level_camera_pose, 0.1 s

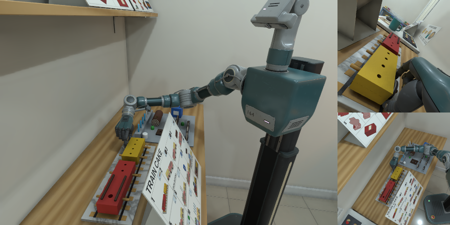R -184 568 831, 3 94 -35, -11 -35 -93, 32, tips 15 15 124, 14 79 125, 6 45 63, -10 42 56, -22 41 51. Base. Camera 615, 1 43 90, 100 -3 0
R454642458503594465489465407032t500500500i500500500m500500500r500500500l500500500 B500500500

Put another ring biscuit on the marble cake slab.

Rl501499501
